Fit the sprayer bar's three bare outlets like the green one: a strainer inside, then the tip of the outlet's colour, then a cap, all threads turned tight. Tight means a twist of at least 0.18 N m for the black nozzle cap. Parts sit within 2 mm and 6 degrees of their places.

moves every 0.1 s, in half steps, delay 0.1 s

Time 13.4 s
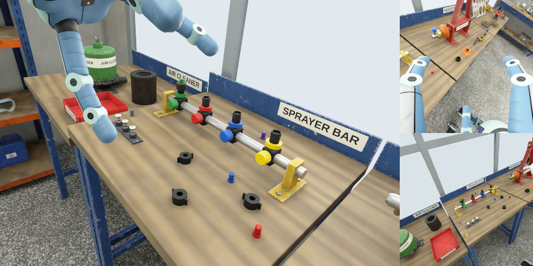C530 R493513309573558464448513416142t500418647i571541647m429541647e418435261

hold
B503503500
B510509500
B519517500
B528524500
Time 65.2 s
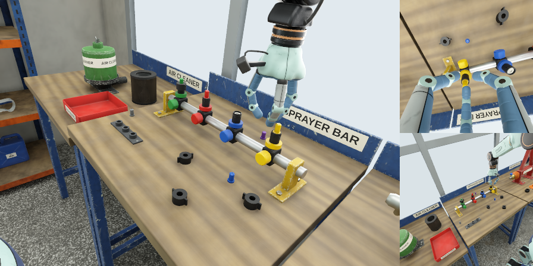C530 R540554375500600500503500600028t500478646i519511646m481511646e471459333

R448586482498444500500
R465590489500448502500
R479586494500458502500
R490568497500472500500
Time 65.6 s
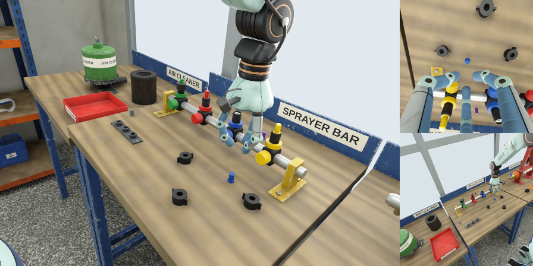C530 R529571371500600500462500593028t500478646i519511646m481511646e469458333

R496542498
R500522498
R500510500500500500500
R500504500
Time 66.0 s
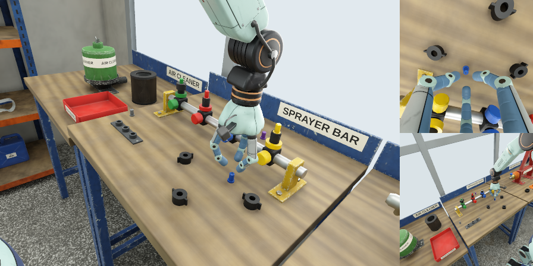C530 R527582370500600500451500587028t500478646i519511646m481511646e472462335

hold
hold
hold
R502522498t500501500i499499500m502499500
R502542496t500505498i493495497m507496497
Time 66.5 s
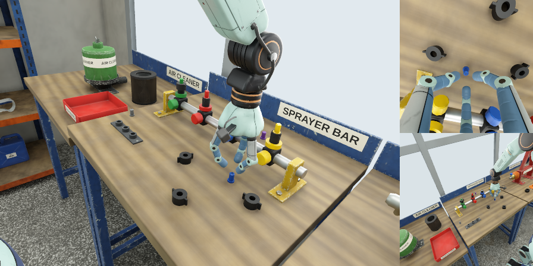C530 R527583370500600500451500587028t500478646i519511646m481511646e472462335

R502540496t500502499i498498499m502499499
R500524498t500506498i492495497m508496497
R498512500t500499501i500500501m500500501
R500504500t500504499i494497498m506497498
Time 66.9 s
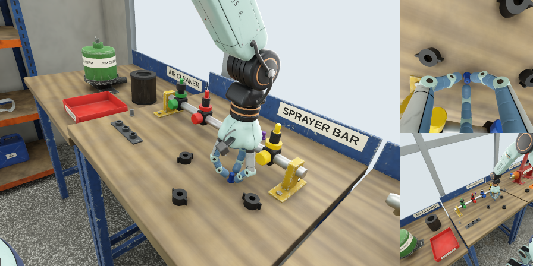C530 R528590369500600500451500587018t500482645i514508644m486508644e475466337

Rt500497502i505503503m495503503
Rt500501501i500500502m500500502
Rt500501501i500500502m500500502
Rt500504501i497498501m503498501
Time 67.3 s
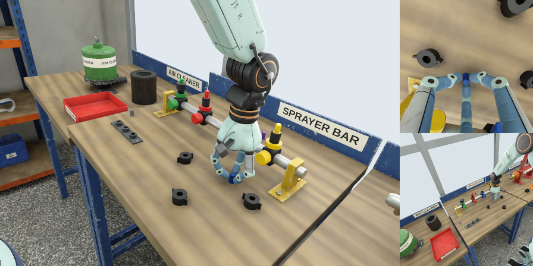C530 R527590369500600500451500587018t500482646i514508646m486508646e475466337

Rt500504500i496498500m504498500
Rt500504500i496498500m504497500
Rt500505500i495497500m505497500
Rt500503499i496497498m504497498
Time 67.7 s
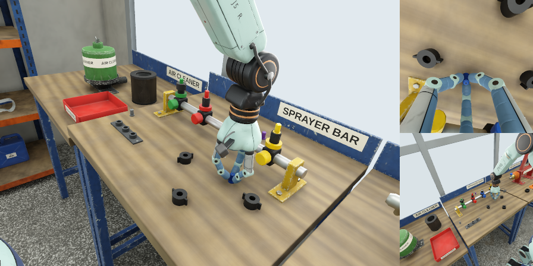C530 R527590369500600500451500587010t500486647i511506647m489506647e475466337

Rt500507496i489494493m511494493
Rt500512492i483490488m517490488
Rt500513492i483490488m517490488
Ri484491489m516491489
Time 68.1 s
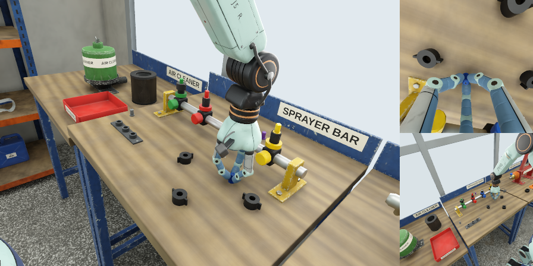C530 R527590369500600500451500587007t500487646i509505646m491505646e475466337

hold
hold
R500476504
R501450510
R502428524
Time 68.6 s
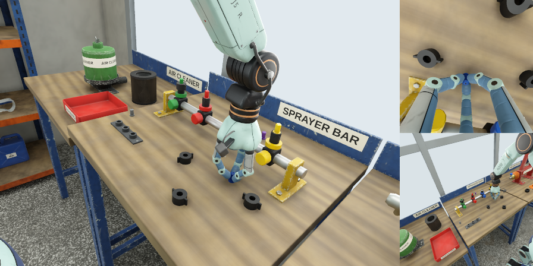C530 R528589370500600500451500587007t500487646i509505646m491505646e475465337

R505418542
R506416558
R507422566
R508428574
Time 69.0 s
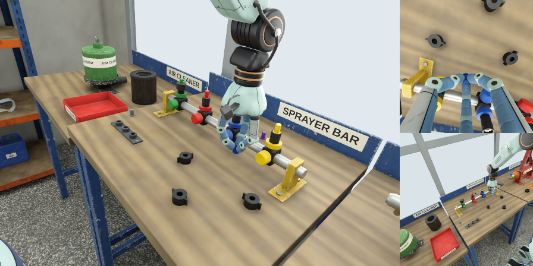C530 R529572378500600500451500587007t500487646i509505646m491505646e469460336

R510434577
R508448576
R507464570
R506488548
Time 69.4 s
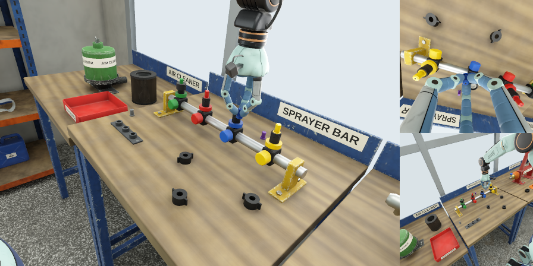C530 R530557394500600500451500587007t500487646i509505646m491505646e468463342

R504508524
R503512508
R500506502
hold
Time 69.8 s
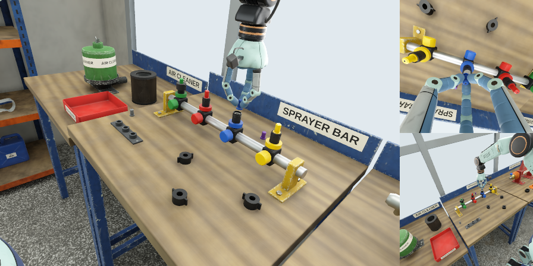C530 R531557401500600500451500587007t500487646i509505646m491505646e470467345

R500502500
hold
hold
hold
R498504500
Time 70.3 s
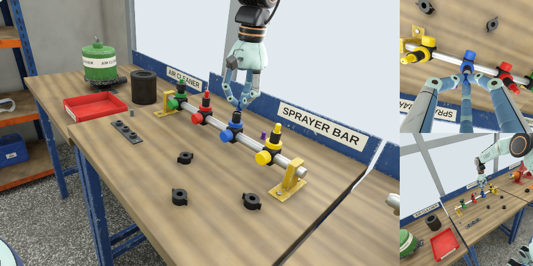C530 R531557401500600500451500587007t500487646i509505646m491505646e470467345

R496508502
R496510502
R498512502
R500512500
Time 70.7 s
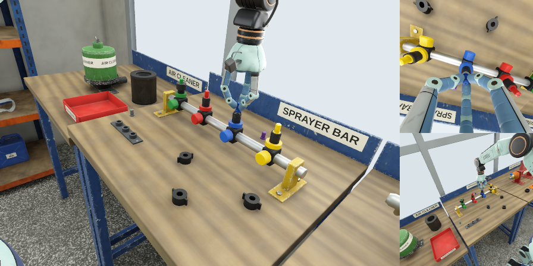C530 R530559401500600500451500587007t500487646i509505646m491505646e470467346

R500512500
R500510500
R500510500
R500500500
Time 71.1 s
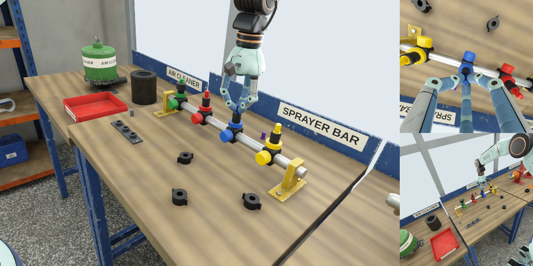C530 R530561401500600500451500587006t500487645i509505646m491505646e470468346

hold
hold
Rt500512494m515490490
hold
hold
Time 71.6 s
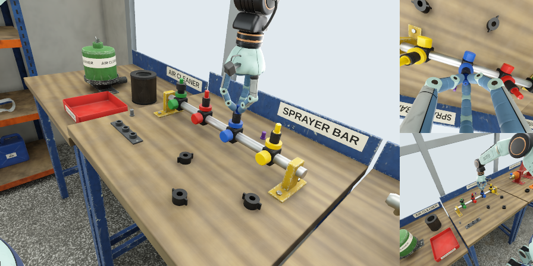C530 R530561401500600500451500587007t500487645i509505646m491505646e470468346

Rt500511495i486492491m514491491
Rt500505498i493496497m507496497
Rt500499500i501500500m499500500
Rt500498500i502501500m498501500
Rt500496500i504502500m496502500
Rt500492500i508505500m492505500
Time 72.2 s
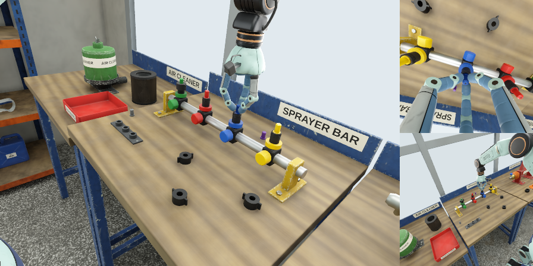C530 R530560401500600500451500587010t500485646i511506646m489506646e470468346

Ri508505500m492505500
Rt500497500i505504500m495503500
hold
hold
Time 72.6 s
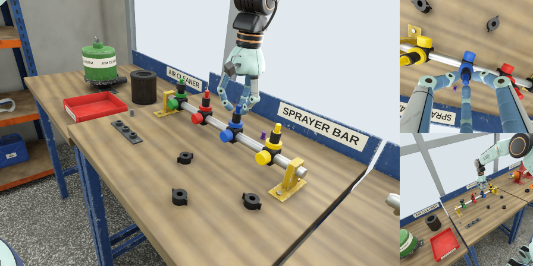C530 R530561401500600500451500587027t500478646i518510646m482510646e470468346

Rt500497500i503502500m497502500
R500482500500498500500t500488500i511506500m489506500
R498460498500496500500
R486456479500486500500
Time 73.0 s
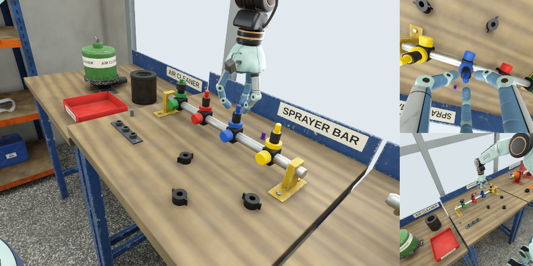C530 R530558401500600500450500587041t500471646i524514646m476514646e470467346

R468468452500474500500
R457492433500468500500
R452514425500464500500
R452530427500464500500
